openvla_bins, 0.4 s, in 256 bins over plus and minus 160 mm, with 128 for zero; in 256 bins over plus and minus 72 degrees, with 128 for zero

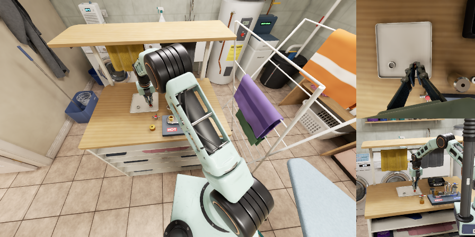R -198 -118 826, -7 43 90, 94 -28 21, 6. Camera 646, 0 -60 -80

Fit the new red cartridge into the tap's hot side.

128 117 113 128 128 128 0
